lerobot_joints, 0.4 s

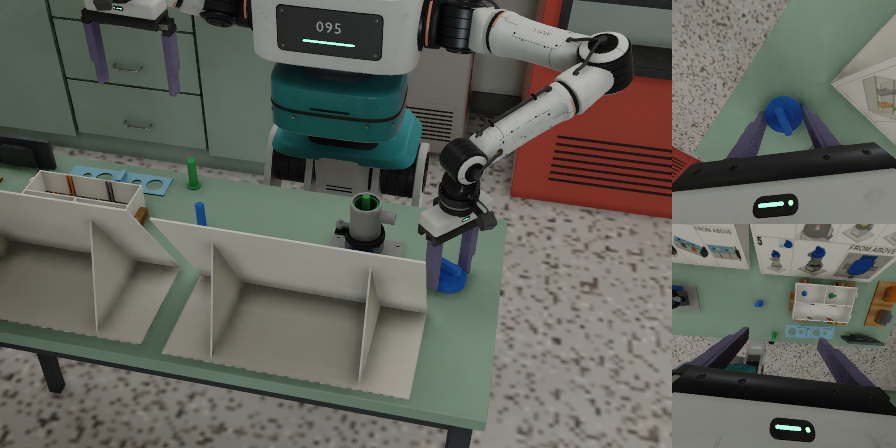R joints 134 62 -97 109 -59 113 -124, 350 -300 306, 0 0 -100, -7 -100 0, 128. L joints 109 58 -123 112 93 -70 98, 415 285 16, -1 0 -100, 73 -68 0, 65. Torso joints 324. Base. Camera 1534 313 1085, -74 -16 -65, -22 98 1
{"right_j1.pos": 134.2, "right_j2.pos": 61.7, "right_j3.pos": -97.5, "right_j4.pos": 109.0, "right_j5.pos": -58.8, "right_j6.pos": 112.6, "right_j7.pos": -123.6, "right_grip.pos": 100, "left_j1.pos": 108.6, "left_j2.pos": 57.6, "left_j3.pos": -123.3, "left_j4.pos": 112.4, "left_j5.pos": 93.1, "left_j6.pos": -70.5, "left_j7.pos": 98.3, "left_grip.pos": 51, "t1.pos": 323.8, "forward.pos": 0.0, "left.pos": 0.0, "turn_left.pos": 0.0}

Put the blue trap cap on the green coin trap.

{"right_j1.pos": 134.2, "right_j2.pos": 61.8, "right_j3.pos": -97.5, "right_j4.pos": 109.0, "right_j5.pos": -58.8, "right_j6.pos": 112.6, "right_j7.pos": -123.6, "right_grip.pos": 100, "left_j1.pos": 116.9, "left_j2.pos": 59.0, "left_j3.pos": -120.0, "left_j4.pos": 113.4, "left_j5.pos": 100.2, "left_j6.pos": -78.9, "left_j7.pos": 98.6, "left_grip.pos": 49, "t1.pos": 324.0, "forward.pos": 0.1, "left.pos": 0.0, "turn_left.pos": 0.0}
